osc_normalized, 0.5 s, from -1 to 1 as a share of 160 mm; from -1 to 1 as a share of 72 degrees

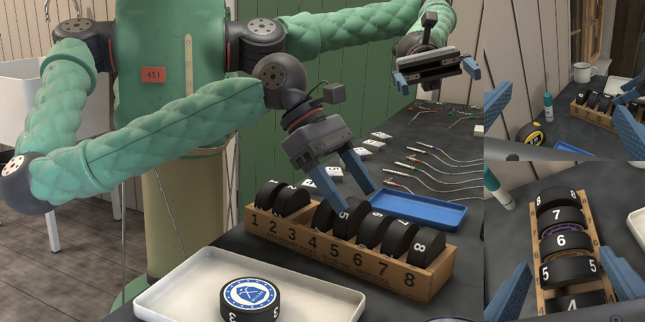R 796 324 100, 48 49 -73, 71 -70 -1, 75. L 604 521 231, 98 -18 -11, -20 -95 -25, 110. Camera 1459 122 397, -94 5 -34, 5 100 0

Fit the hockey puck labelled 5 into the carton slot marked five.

[0.002, 0.006, 0.046, -0.002, -0.005, 0.000, 0.37, 0.000, 0.000, 0.000, 0.000, 0.000, 0.000, -1.00]
